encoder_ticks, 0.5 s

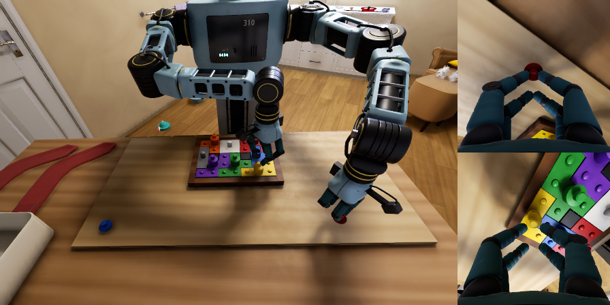R joints 80 5 -87 83 -99 89 46, 431 67 95, -3 3 -100, -85 -53 0, 18, tips 19 -17 131, 19 17 131, -19 16 131, -19 -16 131. L joints 88 28 -103 57 -82 78 -31, 596 223 66, -3 -3 -100, 53 -85 1, 10, tips 18 13 131, 19 -13 131, -19 -8 129, -19 7 129. Torso joints 677. Base. Camera 881 -23 522, -74 -3 -67, 0 100 -4
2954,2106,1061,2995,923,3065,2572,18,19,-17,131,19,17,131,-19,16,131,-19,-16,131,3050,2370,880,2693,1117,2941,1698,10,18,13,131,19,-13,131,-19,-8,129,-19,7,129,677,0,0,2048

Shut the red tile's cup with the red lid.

2964,2105,1069,2997,932,3076,2573,18,19,-17,131,19,17,131,-19,17,132,-19,-17,131,3060,2372,883,2696,1120,2954,1699,0,18,8,130,19,-7,128,-19,-7,129,-19,6,128,677,0,0,2048
